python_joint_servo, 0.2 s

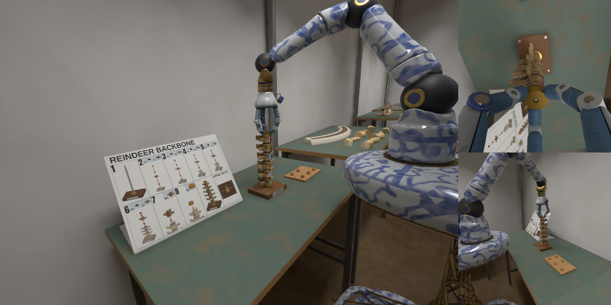R joints 20 32 50 98 -28 62 -110, 508 138 1031, 2 2 -100, -85 52 -1, 24, tips 0 -18 146, 18 11 146, -17 10 147. Torso joints 569. Base. Camera -63 756 1168, 78 -58 -26, -61 -79 -8
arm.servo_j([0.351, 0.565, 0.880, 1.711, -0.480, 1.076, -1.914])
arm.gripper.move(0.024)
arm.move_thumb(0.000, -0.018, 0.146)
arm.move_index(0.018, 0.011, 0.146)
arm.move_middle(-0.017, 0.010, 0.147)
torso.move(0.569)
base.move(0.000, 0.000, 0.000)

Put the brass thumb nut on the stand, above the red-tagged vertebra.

arm.servo_j([0.281, 0.522, 0.767, 1.715, -0.401, 1.043, -1.504])
arm.gripper.move(0.009)
arm.move_thumb(0.000, -0.008, 0.142)
arm.move_index(0.006, 0.004, 0.140)
arm.move_middle(-0.004, 0.000, 0.140)
